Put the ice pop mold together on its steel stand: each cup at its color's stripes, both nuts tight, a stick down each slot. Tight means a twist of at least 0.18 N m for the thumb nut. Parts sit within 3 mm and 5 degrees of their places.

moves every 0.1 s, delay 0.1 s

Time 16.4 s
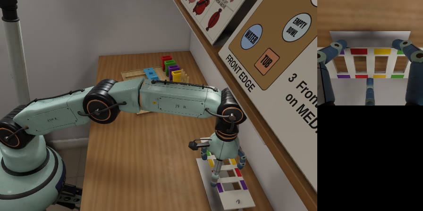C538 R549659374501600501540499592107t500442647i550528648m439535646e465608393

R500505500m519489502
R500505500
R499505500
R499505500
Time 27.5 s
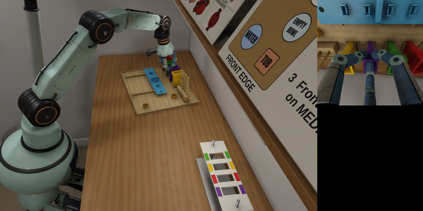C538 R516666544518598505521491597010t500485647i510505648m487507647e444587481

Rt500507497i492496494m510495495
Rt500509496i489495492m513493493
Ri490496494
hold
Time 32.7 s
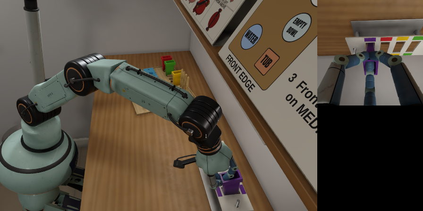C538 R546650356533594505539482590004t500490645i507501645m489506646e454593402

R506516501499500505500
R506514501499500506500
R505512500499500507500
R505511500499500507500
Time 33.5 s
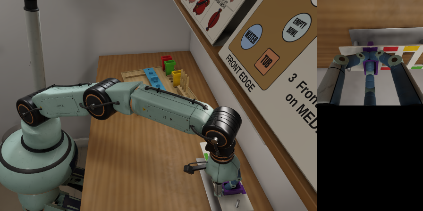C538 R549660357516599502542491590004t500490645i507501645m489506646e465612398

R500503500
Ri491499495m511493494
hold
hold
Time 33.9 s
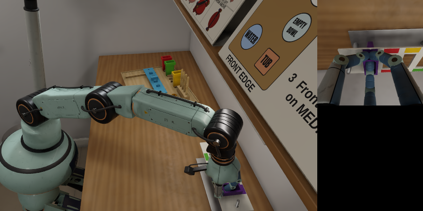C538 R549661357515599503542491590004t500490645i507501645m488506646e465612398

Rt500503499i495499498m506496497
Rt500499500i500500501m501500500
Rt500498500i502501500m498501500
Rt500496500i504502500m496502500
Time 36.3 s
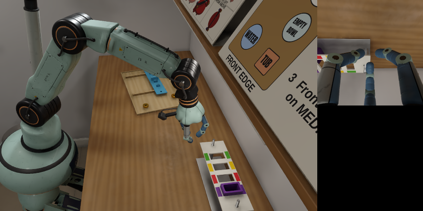C538 R531654412515599502536492593025t500479646i518510646m482510646e440571431

R490500561501498500500
R490500562501498500500
R490500562501498500500
R491500561501498500500
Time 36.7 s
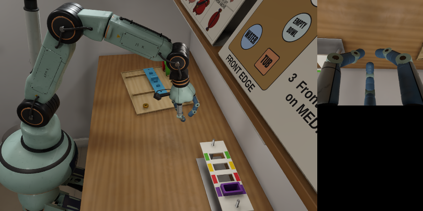C538 R527654436516599503534492594025t500479646i518510646m482510646e435568438

R490500561500497500500
R490500562
R490500563501498500500
R491501561501497500500
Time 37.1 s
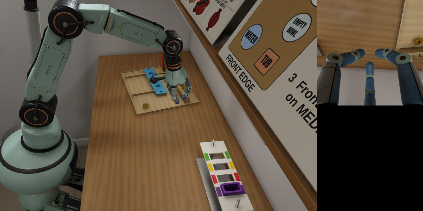C538 R522654467516599503531492595025t500479646i518510646m482510646e432566446

R491501561
R490501562501498500500
R490500562501498500500
R490500561501498500500
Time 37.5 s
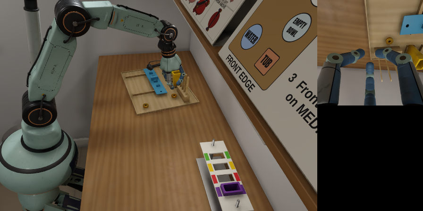C538 R519654491516599503528492596025t500479646i518510646m482510646e433568452

R490501562501497500500
R490501561
R491500561500498500500
R490501562500498500500
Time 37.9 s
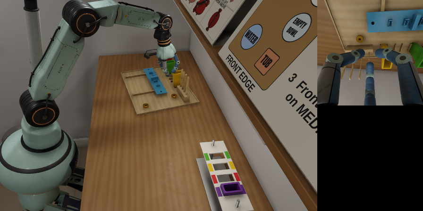C538 R514654521516599504525492597025t500479646i518510646m482510646e438575467

R490501562501498500500
R490501562501498500500
R491501561
R491501561501499499500
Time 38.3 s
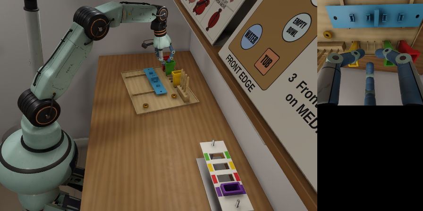C538 R511655546516599504523493597025t500479646i518510646m482510646e441582479

R491503556501498499500
R492506550
R495509537
R497513522
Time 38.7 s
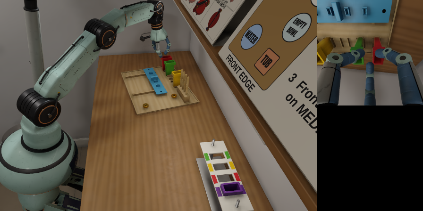C538 R507656569516599504521492597025t500479646i518510646m482510646e443600497

R499511510
R500505503
hold
hold
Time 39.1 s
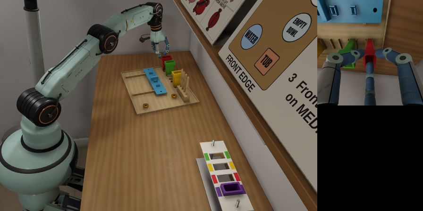C538 R506660573516599505521492597025t500479646i518510646m482510646e443608502

R502506499
R503512499
R502513500
R501511500
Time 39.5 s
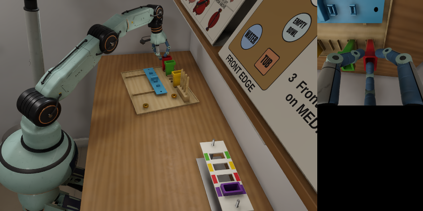C538 R507664573516599505521492597025t500479646i518510646m482510646e444608502

R500506500
R500502500
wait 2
Rt500505500i496498500m504498500
hold
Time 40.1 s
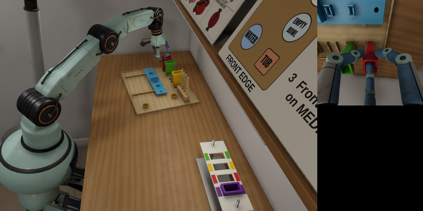C538 R507666573516599505521492597025t500479646i518510646m482510646e444607501

Rt500505500m504498500
Rt500505500i496498500m504498500
Rt500505500i496498500m504498500
Rt500505500i496498500m504498500
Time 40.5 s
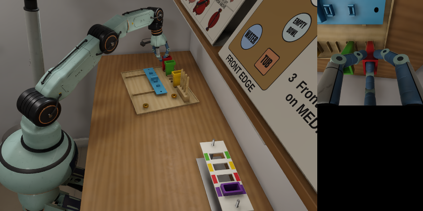C538 R507666573516599505521492597015t500485646i514508646m486508646e444607501

Rt500505500i496498500m504498500
Rt500499500i496497500m500500499
Rt500499500i495497500
Ri495497499m500500499
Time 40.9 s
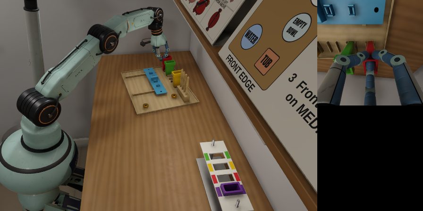C538 R507666573516599505521492597009t500488647i510505647m487508647e444607501

Ri494497500
Rt500503499i496498498m504498499
Rt500506497i493497495m508496496
Rt500509495i490495492m512494493
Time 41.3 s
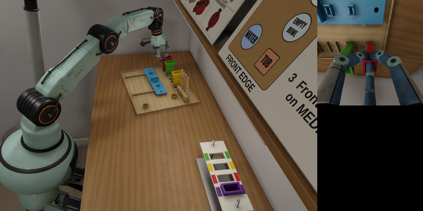C538 R507666573516599505521492597006t500489647i507503647m486507647e444607501

Ri490495493m512494494
hold
Rt500506497
hold
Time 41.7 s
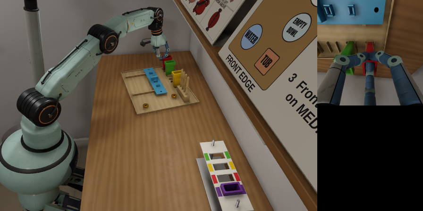C538 R507666573516599505521492597003t500491645i506502646m487507646e444607501

hold
R495489498
R487477496
R475472492
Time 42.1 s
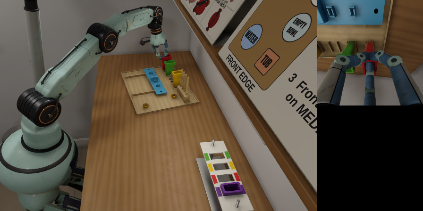C538 R505661572516599505521491597003t500491645i506502645m487507646e442603500

R466473488499501500500
R468478480499501499500
R476485471
R490490457500501500500
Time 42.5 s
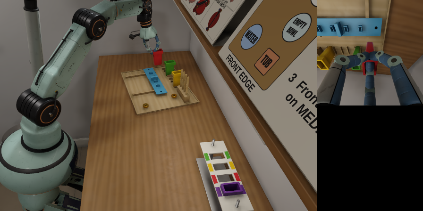C538 R492652564518598505522492597003t500491645i506502645m488507646e433584488

R502492446500502500500
R510494440
R513495440500501500500
R514495439500501499500
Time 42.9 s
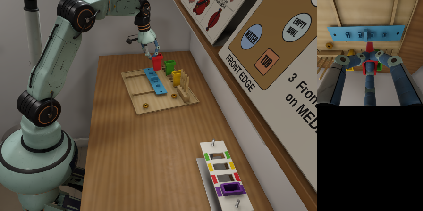C538 R495649538519598505523490597003t500491645i506502645m488507646e429570470

R514495440499502499500
R514496440499502499500
R515496439499502499500
R514496440499502498500
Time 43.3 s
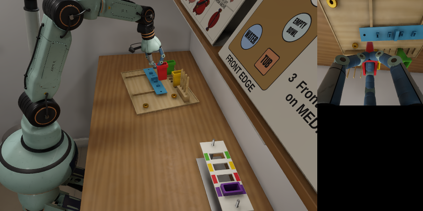C538 R500648515520598505525490596003t500491645i506502645m488507646e425565458

R514496440
R514495439499502499500
R515495440500502499500
R515496440500502498500
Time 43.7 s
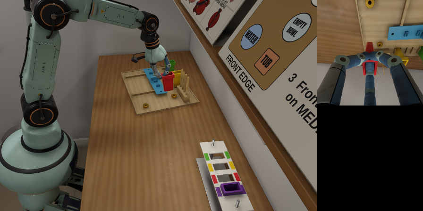C538 R506646488523597504528489596003t500491645i506502645m488507646e419561448

R514496440499502498500
R514496439499502498500
R515496438
R515496439499502498500
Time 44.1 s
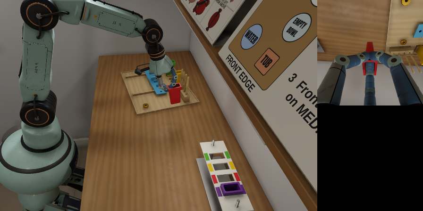C538 R513644458525597504529488595003t500491645i506502645m488507646e415559442

R515496440
R515496440499502498500
R515496440500502498500
R514496439500502499500
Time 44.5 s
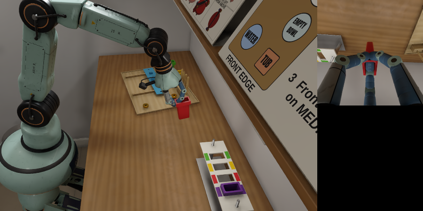C538 R518642434528596504531487594003t500491645i506502645m488507646e417560440

R514496439499502499500
R515497439499502498500
R515497439
R515496440500501498500
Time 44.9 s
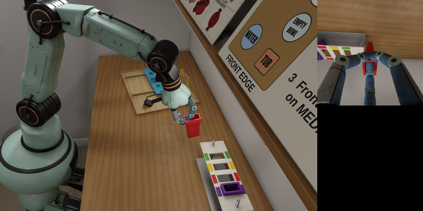C538 R525640404529596504533486593003t500491645i506502645m488507646e427564432

R515496439500502498500
R515497439
R516498443499501499500
R520501453499501499500
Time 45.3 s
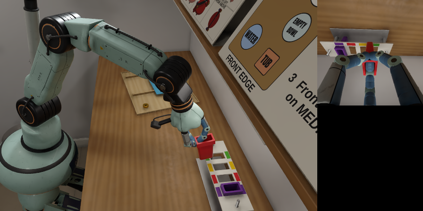C538 R530639381530595504535485593003t500491645i506502645m488507646e435569423

R524504465
R524506482500501499500
R520506494
R511503500
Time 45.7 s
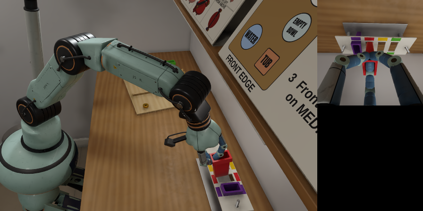C538 R540640368531595503536485592003t500491645i506502645m488507646e446580412

hold
R500500500499500499500
hold
hold
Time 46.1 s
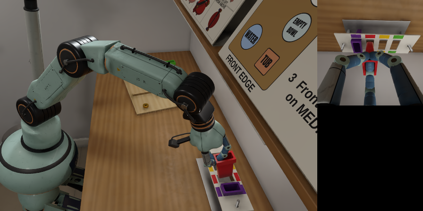C538 R542641368532595503536486592003t500491645i506502645m488507646e448582411

R501505500501501499500
R502511500502502498500
R503514500
R503514500
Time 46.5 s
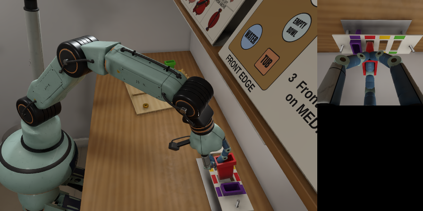C538 R543645368534594504537483591003t500491645i506502645m488507646e448582411

R504515501
R504516501500500501500
R504516501500500503500
R505516501499500504500
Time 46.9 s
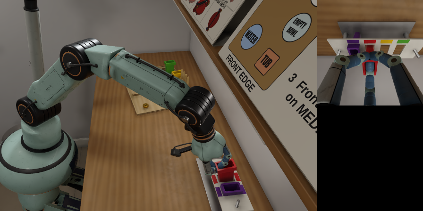C538 R545652368532595504537484591003t500491645i506502645m488507646e451585410

R506515501499500506500
R506513501499500507500
R505512500499500507500
R503510501499500507500
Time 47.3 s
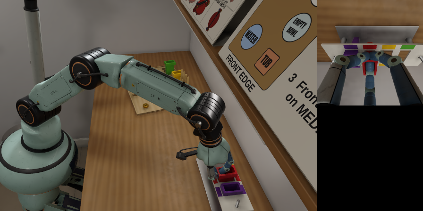C538 R547658368522597502539489592003t500491645i506502645m488507646e457592408

R502508501499500506500
R502507500499500505500
R501505500
R500504500
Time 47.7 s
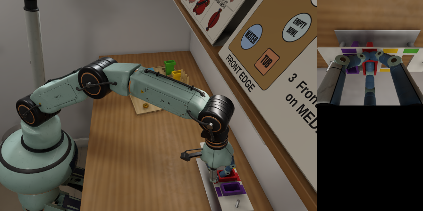C538 R547661368515599501539493592003t500491645i506502645m488507646e461598407

hold
hold
hold
Rt500505498i492497495m509495495
Rt500498499i500502498m503499497
